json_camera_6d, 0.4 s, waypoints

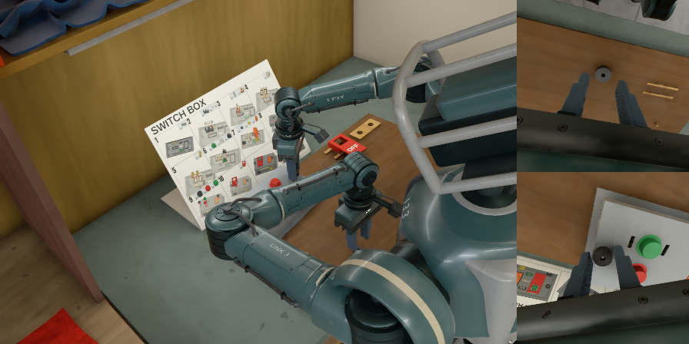R 93 -4 1327, 12 75 65, -25 65 -72, 30. L 229 153 1166, 12 76 64, -73 51 -46, 36. Base. Camera 957, -12 -76 -64
{"right": {"position": [0.093, -0.004, 1.327], "rotation": [0.961, 0.077, -0.264, -0.249, 0.652, -0.716], "gripper": 0.030}, "left": {"position": [0.229, 0.153, 1.166], "rotation": [0.676, 0.412, -0.611, -0.727, 0.508, -0.462], "gripper": 0.036}, "base": [0.000, 0.000, 0.000]}

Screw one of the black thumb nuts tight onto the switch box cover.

{"right": {"position": [0.093, -0.004, 1.327], "rotation": [0.691, 0.405, -0.599, -0.713, 0.517, -0.473], "gripper": 0.018}, "left": {"position": [0.229, 0.153, 1.166], "rotation": [0.676, 0.412, -0.611, -0.727, 0.508, -0.462], "gripper": 0.036}, "base": [0.000, 0.000, 0.000]}
